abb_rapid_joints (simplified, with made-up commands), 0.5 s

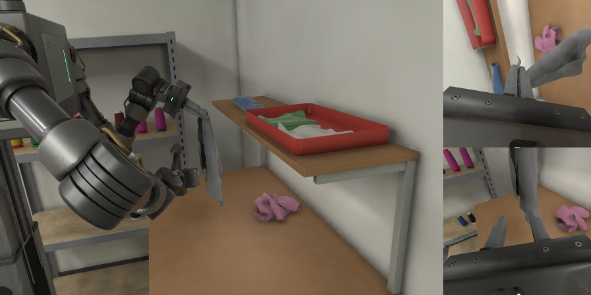R joints 49 45 -104 113 18 -3 42, 442 -55 236, 39 89 -23, 92 -38 9, 40. L joints 17 -8 -18 133 -33 -98 -72, 520 66 392, 79 -22 -57, -46 41 -79, 3. Torso joints 944. Base. Camera 358 -959 592, 20 93 -30, 97 -23 -7
T_ROB_R: MoveAbsJ [49.4,45.3,-104.4,112.6,18.0,-2.9,42.1], v10, fine, tool0;
T_ROB_R: g_MoveTo 40.2;
T_ROB_L: MoveAbsJ [17.4,-7.9,-18.0,133.2,-32.6,-98.3,-72.4], v10, fine, tool0;
T_ROB_L: g_MoveTo 2.5;
Set_torso [944.0];
Set_base [0.0,0.0,0.0];

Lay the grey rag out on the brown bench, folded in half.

T_ROB_R: MoveAbsJ [50.1,35.4,-104.0,104.1,18.1,-2.0,45.8], v150, fine, tool0;
T_ROB_R: g_MoveTo 37.2;
T_ROB_L: g_MoveTo 5.6;
Set_base [-0.1,0.0,0.0];
